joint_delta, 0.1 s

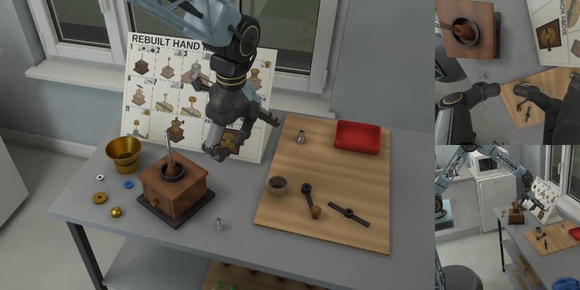R joints 0 36 -14 96 11 49 1, 752 -127 158, 1 0 -100, 94 -35 1, 22, tips 0 -25 159, 30 125 157, 0 21 160, -30 125 157. Torso joints 521. Base. Camera 107 -351 769, 70 28 -66, 35 -94 -3

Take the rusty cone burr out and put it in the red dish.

R463459495524489521537497t500500499i500500499m500499500r500499500
